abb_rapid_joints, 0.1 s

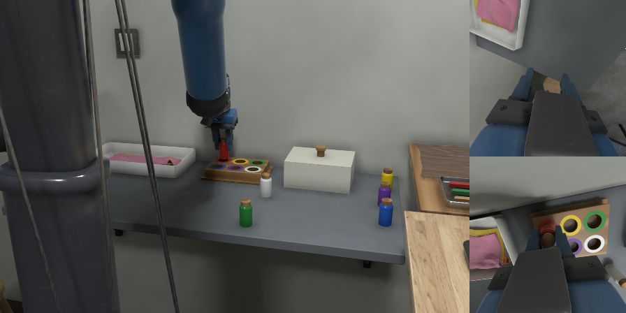R joints -4 23 70 -4 -79 15, 629 -187 883, 25 -4 -97, -17 -99 0, 31. L joints 11 -2 116 4 -103 -100, 452 272 953, 20 -3 -98, -98 -1 -20, 56. Torso joints 775. Base. Camera -855 -387 1360, 94 11 -33, 11 -99 -1
T_ROB_R: MoveAbsJ [-4.5,22.8,70.3,-3.8,-78.5,14.5], vmax, fine, tool0;
T_ROB_R: g_MoveTo 30.9;
T_ROB_L: MoveAbsJ [11.1,-1.6,115.6,4.3,-102.8,-99.6], vmax, fine, tool0;
T_ROB_L: g_MoveTo 56.1;
Set_torso [775.5];
Set_base [0.0,0.0,0.0];

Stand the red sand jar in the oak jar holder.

T_ROB_R: MoveAbsJ [-4.6,22.7,69.7,-3.8,-77.8,14.7], vmax, fine, tool0;
T_ROB_R: g_MoveTo 21.0;
Set_base [0.1,0.1,0.0];
